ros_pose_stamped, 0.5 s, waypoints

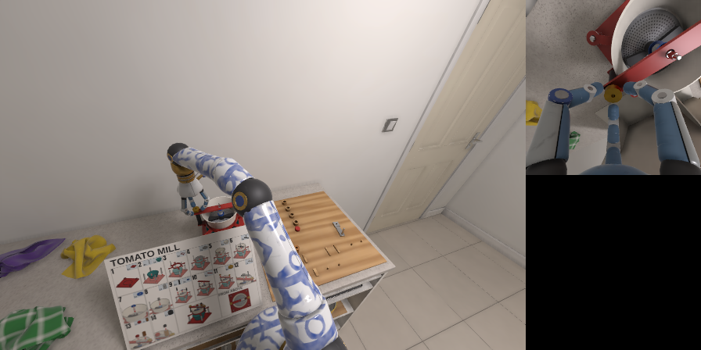R 600 238 1095, -1 1 -100, -92 -39 0, 35, tips 0 -25 146, 22 13 147, -22 13 146. Base. Camera 24 125 1621, 78 -24 -57, -30 -96 0
pose: {position: {x: 0.6005, y: 0.2381, z: 1.0946}, orientation: {x: -0.832, y: 0.554, z: 0.004, w: 0.002}}
gripper: {position: 0.0352}
thumb: {thumb_x: 0.0000, thumb_y: -0.0254, thumb_z: 0.1462}
index: {index_x: 0.0219, index_y: 0.0127, index_z: 0.1465}
middle: {middle_x: -0.0225, middle_y: 0.0131, middle_z: 0.1461}
base: {forward: 0.0000, left: 0.0000, turn_left: 0.000}

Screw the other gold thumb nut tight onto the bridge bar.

pose: {position: {x: 0.6016, y: 0.2380, z: 1.0929}, orientation: {x: -0.771, y: 0.636, z: 0.004, w: 0.002}}
gripper: {position: 0.0226}
thumb: {thumb_x: 0.0000, thumb_y: -0.0185, thumb_z: 0.1462}
index: {index_x: 0.0170, index_y: 0.0094, index_z: 0.1466}
middle: {middle_x: -0.0172, middle_y: 0.0097, middle_z: 0.1466}
base: {forward: 0.0000, left: 0.0001, turn_left: 0.000}
